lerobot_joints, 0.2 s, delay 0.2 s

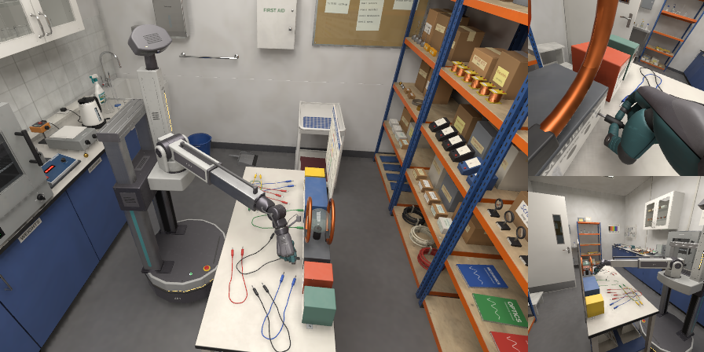R joints 37 86 276 -23 -49 70, 742 -565 30, 38 0 -92, 0 -100 0, 0, tips 20 36 104, 19 58 103, 7 32 71, -8 29 64, -17 30 57. Torso joints 611. Base. Camera 644 -1469 1152, -4 81 -59, 100 6 1
{"j1.pos": 37.1, "j2.pos": 86.1, "j3.pos": 275.6, "j4.pos": -22.9, "j5.pos": -49.0, "j6.pos": 69.7, "grip.pos": 0, "thumb_x.pos": 19.8, "thumb_y.pos": 36.1, "thumb_z.pos": 104.1, "index_x.pos": 18.9, "index_y.pos": 58.3, "index_z.pos": 103.3, "middle_x.pos": 7.1, "middle_y.pos": 32.2, "middle_z.pos": 70.6, "ring_x.pos": -7.8, "ring_y.pos": 28.9, "ring_z.pos": 64.3, "little_x.pos": -17.0, "little_y.pos": 30.5, "little_z.pos": 56.5, "t1.pos": 610.9, "forward.pos": 0.0, "left.pos": 0.0, "turn_left.pos": 0.0}

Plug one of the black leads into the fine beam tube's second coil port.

{"j1.pos": 36.7, "j2.pos": 86.1, "j3.pos": 282.8, "j4.pos": -23.1, "j5.pos": -49.1, "j6.pos": 70.1, "grip.pos": 0, "thumb_x.pos": 20.6, "thumb_y.pos": 48.3, "thumb_z.pos": 97.4, "index_x.pos": 21.4, "index_y.pos": 46.0, "index_z.pos": 95.6, "middle_x.pos": 7.1, "middle_y.pos": 32.7, "middle_z.pos": 70.8, "ring_x.pos": -7.8, "ring_y.pos": 29.1, "ring_z.pos": 63.6, "little_x.pos": -16.0, "little_y.pos": 31.5, "little_z.pos": 57.9, "t1.pos": 610.9, "forward.pos": 0.0, "left.pos": 0.0, "turn_left.pos": 0.0}
